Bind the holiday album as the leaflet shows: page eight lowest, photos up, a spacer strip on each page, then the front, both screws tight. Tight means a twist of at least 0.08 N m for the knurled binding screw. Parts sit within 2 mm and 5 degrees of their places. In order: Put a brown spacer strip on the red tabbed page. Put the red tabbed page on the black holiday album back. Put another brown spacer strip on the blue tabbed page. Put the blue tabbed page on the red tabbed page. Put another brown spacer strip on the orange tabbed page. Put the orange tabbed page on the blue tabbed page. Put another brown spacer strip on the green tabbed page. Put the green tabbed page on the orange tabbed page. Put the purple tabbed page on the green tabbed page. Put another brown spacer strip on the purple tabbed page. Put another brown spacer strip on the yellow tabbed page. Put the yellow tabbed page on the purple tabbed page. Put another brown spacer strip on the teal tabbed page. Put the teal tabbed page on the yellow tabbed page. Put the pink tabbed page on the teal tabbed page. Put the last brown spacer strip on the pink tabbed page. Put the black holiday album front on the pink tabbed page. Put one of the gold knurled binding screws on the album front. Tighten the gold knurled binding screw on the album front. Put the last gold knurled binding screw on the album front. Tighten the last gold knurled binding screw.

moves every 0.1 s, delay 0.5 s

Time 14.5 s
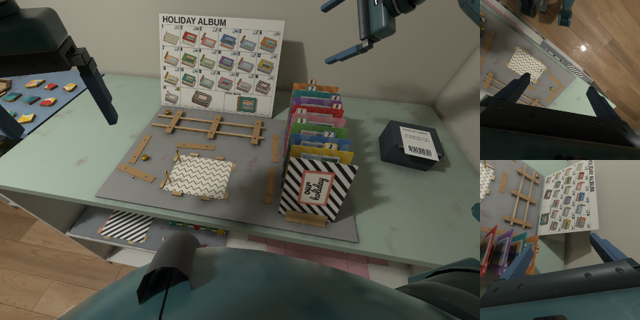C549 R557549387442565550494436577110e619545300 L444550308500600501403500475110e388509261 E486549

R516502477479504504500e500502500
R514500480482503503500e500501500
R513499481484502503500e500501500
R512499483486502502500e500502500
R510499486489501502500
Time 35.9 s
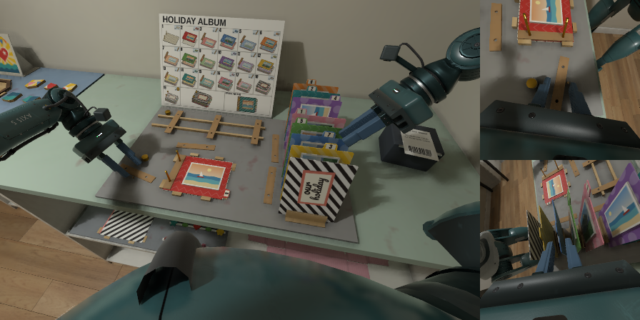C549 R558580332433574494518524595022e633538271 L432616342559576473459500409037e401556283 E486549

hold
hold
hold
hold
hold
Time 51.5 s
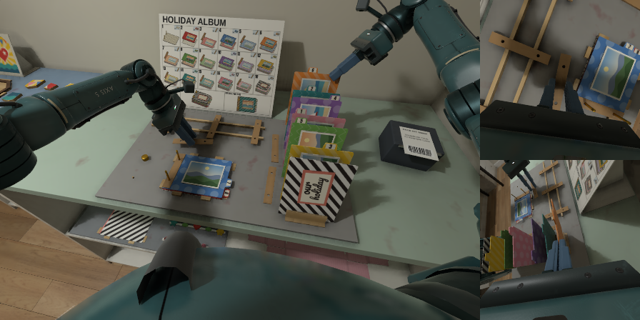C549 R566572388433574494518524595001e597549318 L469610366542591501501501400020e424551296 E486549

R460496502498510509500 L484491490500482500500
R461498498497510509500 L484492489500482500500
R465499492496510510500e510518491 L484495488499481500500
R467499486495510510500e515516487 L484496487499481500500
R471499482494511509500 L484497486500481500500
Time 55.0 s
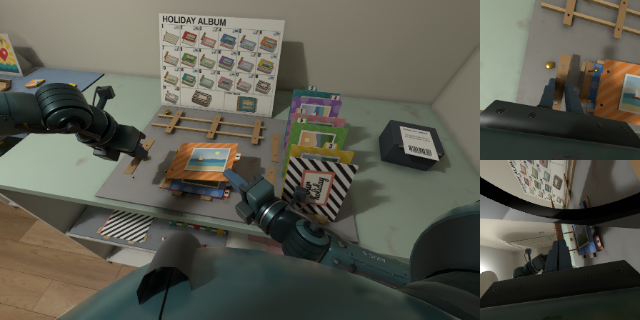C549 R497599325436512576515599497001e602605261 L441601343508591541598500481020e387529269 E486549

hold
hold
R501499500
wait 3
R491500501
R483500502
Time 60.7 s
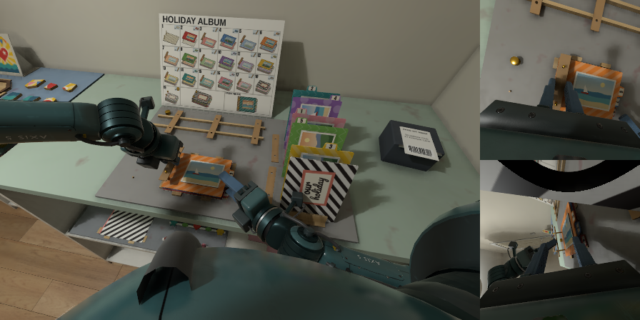C549 R496605324438520576525597495048e601605261 L460607343507591542598500482020e397531281 E486549

R492460510506486488500e501462553 L500503500
R501460512505485489500e511450546 L500499500
R512462512503485488500 L500491499
R522463511502485488500 L500482499
R530469510503485488500 L500475499e497484495
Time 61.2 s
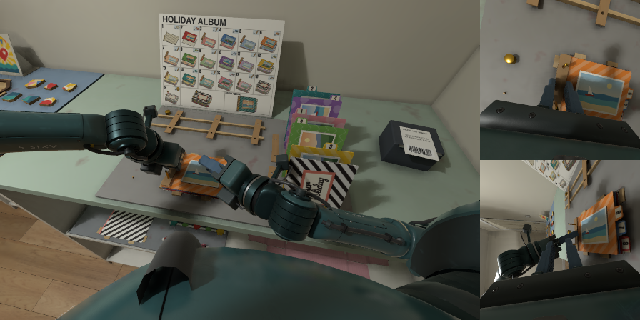C549 R485589326428524565541590513022e596601283 L460612343507591541598500482020e398534282 E486549

R534477509504485489500 L499472500501500500514e497482494
R538484508504485491500 L496477512502500500500
R541490508505485492500 L492486527504500499500
R543495508506485492500 L490495540506500499500
R544498507507484492500 L488501546507500499500
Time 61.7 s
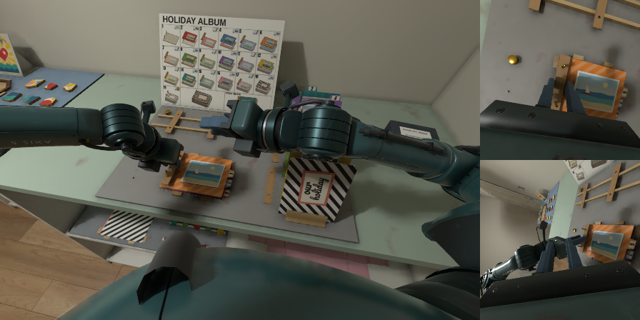C549 R491568332420536547554577533022e604574305 L460608342508591541598500482028e397532281 E486549

R546500506507484492500 L487505551508500498500e510511510
R546503505507484492500 L487508553509501498500
R546506505507484491500 L487509553509500499500
R545507504507483491500 L487510550509500499500
R544509503507483491500 L490510542508500499500
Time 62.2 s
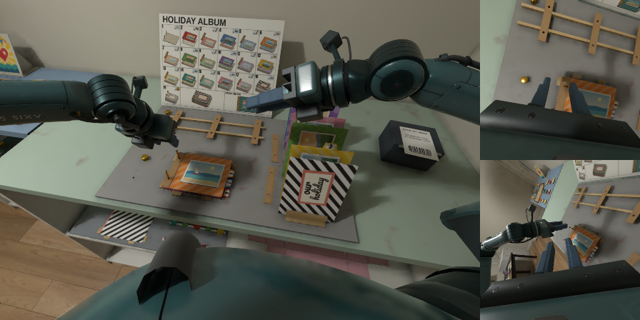C549 R513562337416547529555563555022e624550292 L456600355508588548598500482037e398529281 E486549

R543510503507484491500 L492508531506500499500
R542512502506485490500 L495504519
R539513501506485490500 L497502509502500500500
R534514501506485491500 L500501503
R530514501505487491500
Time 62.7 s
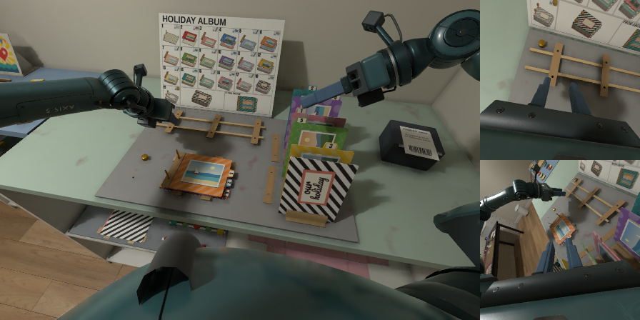C549 R538563340418556512544546577022e631543278 L449604382511579560598500482037e405537287 E486549

R524513501504489492500
R518510500503492494500
R510507500502495496500
R505504500
R501501500
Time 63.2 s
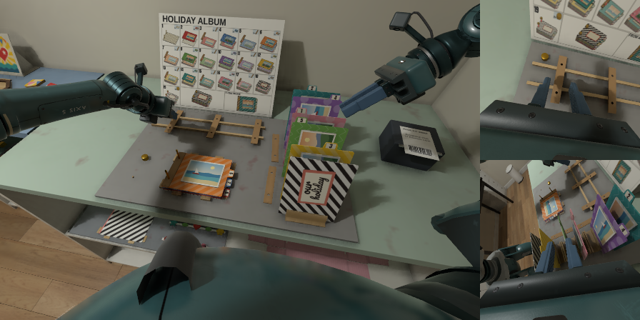C549 R559569342427569499527530592022e632541276 L448605390512576563598500482037e409542290 E486549

hold
hold
R495505500500499500500 L501508507
R490511499 L502516513
R486517499 L503519512
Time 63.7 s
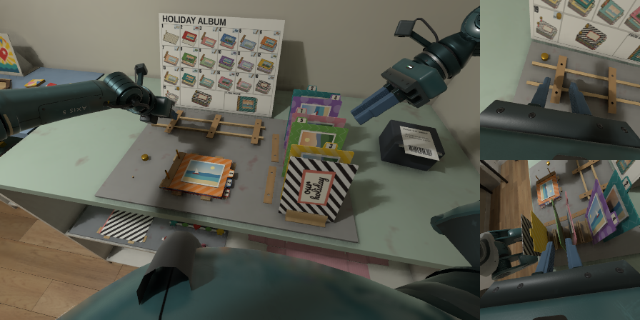C549 R566572342433574495519524595022e632542277 L448605389512576563598500482037e409542290 E486549

R485517498 L501516507
R488513498 L500510503
R493508499 L500505501
R497504500 L500502501
hold
hold
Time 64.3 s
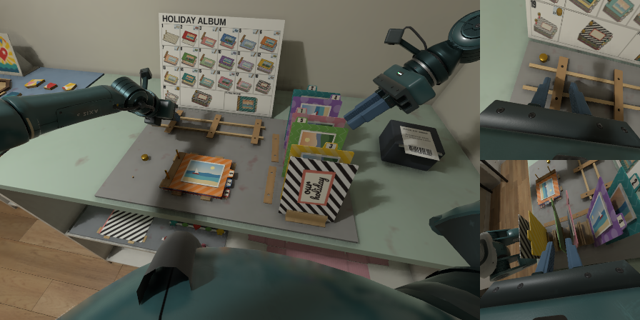C549 R562577341433574494518524595022e631543278 L448611393512577563598500482037e414547292 E486549

R500500500500500500478 L500500500500500500463
hold
hold
hold
hold
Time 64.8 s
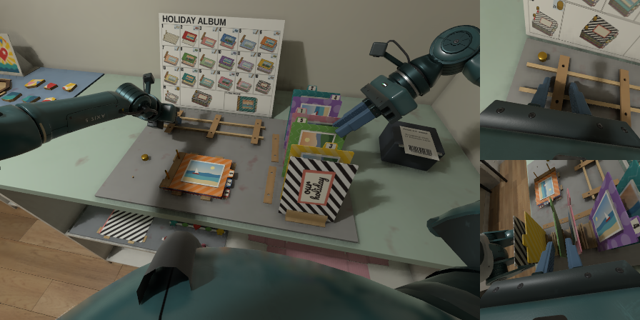C549 R558581341433574494518524595022e631544279 L448614394512576563598500482037e415549293 E486549

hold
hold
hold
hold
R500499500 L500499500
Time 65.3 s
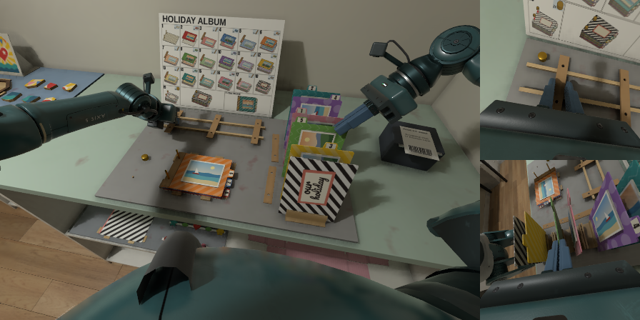C549 R558581341433574494518524595001e631544279 L448614394512576563598500482020e415549293 E486549

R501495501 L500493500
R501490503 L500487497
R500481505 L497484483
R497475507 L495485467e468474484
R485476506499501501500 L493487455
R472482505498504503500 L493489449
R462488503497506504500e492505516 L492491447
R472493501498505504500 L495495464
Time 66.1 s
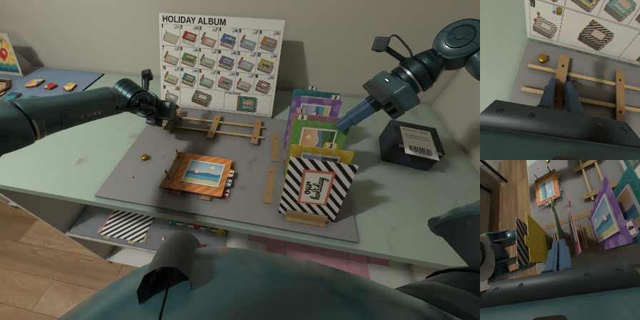C549 R559578342433574494518524595002e631544279 L448610393512576564598500482020e414548292 E486549

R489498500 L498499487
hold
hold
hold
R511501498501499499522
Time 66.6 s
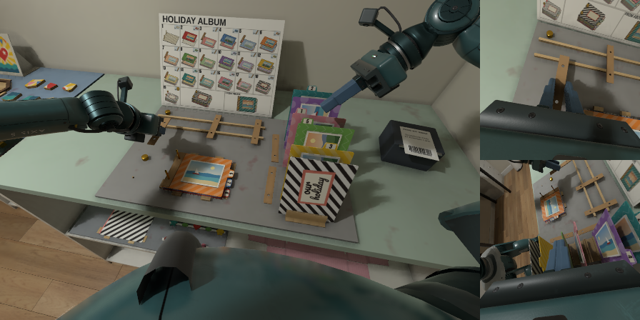C549 R546568344430571496523528593000e627547287 L444604369512576564598500482020e395537280 E486549

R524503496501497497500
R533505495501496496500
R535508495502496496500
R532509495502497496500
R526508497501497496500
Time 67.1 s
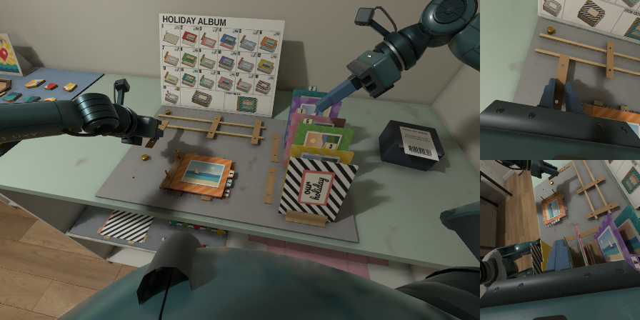C549 R546568344429570496523528593000e627547288 L444604367512576564598500482020e393536278 E486549

R516505499
R507503499500499499500
hold
R500500500
hold
